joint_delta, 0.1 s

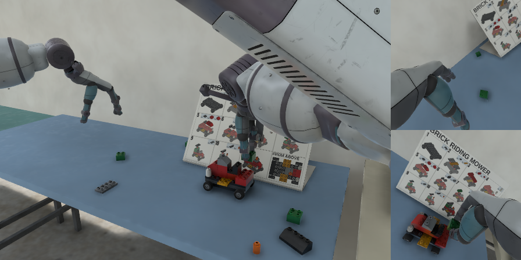R joints 49 48 -58 119 22 -75 60, 609 -156 125, 0 0 -100, 100 4 0, 13, tips 21 34 153, 23 80 155, 9 55 79. L joints 9 58 -5 120 42 -64 24, 558 403 163, -1 1 -100, -99 10 1, 119, tips 21 14 152, 30 -130 154, 6 -130 154. Torso joints 535. Base. Camera -119 -468 447, 79 53 -31, 56 -83 -1

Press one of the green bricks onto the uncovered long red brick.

R498500501499500504502487t502521494i503480494m500500500 L500500500500500501500500t500500500 B500500500
